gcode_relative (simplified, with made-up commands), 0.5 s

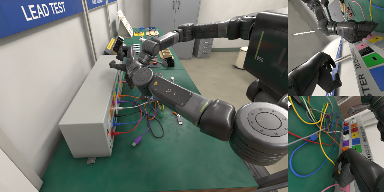R 619 -167 26, 44 -15 -89, 33 95 0, 0, tips 17 39 106, 19 51 108, 7 45 63, -10 43 56, -22 42 51. L 677 -81 214, 89 -45 2, 44 87 -22, 9, tips 17 -29 106, 18 -64 108, 6 -43 74, -10 -40 66, -21 -39 59. Base. Camera 569 512 431, -2 -83 -56, -100 4 -2

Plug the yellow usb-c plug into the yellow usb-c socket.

T1 G91 G1 X0.9 Y1.9 Z0.7 A-0.1 B-0.3 C12.1 S0.0
T2 G91 G1 X0.0 Y0.0 Z0.0 A0.0 B0.0 C0.0 S9.0
